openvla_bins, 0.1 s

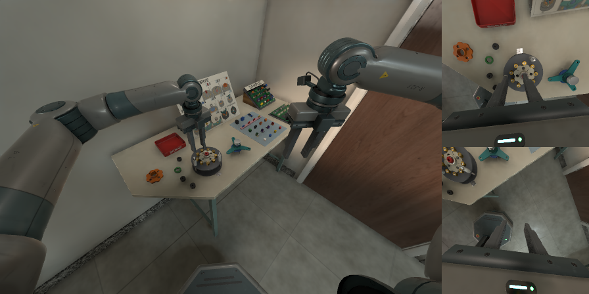R 236 20 466, 0 71 70, 100 -5 5, 50. L -100 -4 654, 0 71 70, 72 -49 49, 41. Base. Camera 1351, 0 -71 -70

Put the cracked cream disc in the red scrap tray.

128 128 128 128 128 128 100 134 134 136 128 128 128 81 128 128 128
